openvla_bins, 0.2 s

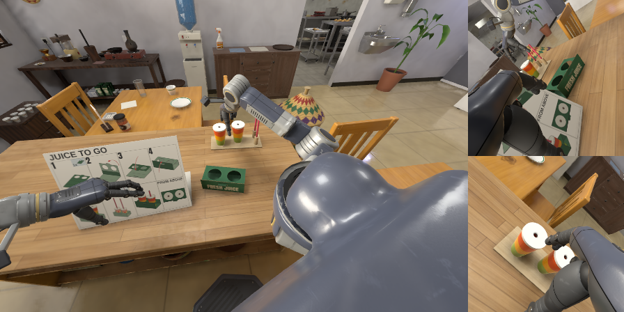R -35 -138 712, 0 70 71, -26 -69 68, 96, tips 15 -12 123, 24 106 124, 6 107 125, -10 40 66, -21 39 60. L -313 141 437, 26 49 83, -72 68 -17, 96, tips 15 12 123, 23 -105 124, 6 -106 126, -10 -40 66, -22 -39 59. Base. Head -43 46. Camera 625, 0 -69 -72

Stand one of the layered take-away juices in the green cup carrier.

116 114 157 128 133 133 255 128 128 128 128 128 128 128 128 128 128 128 128 128 128 128 128 128 128 128 128 128 255 128 128 128 128 128 128 128 128 128 128 128 128 128 128 128 128 128 128 128 128
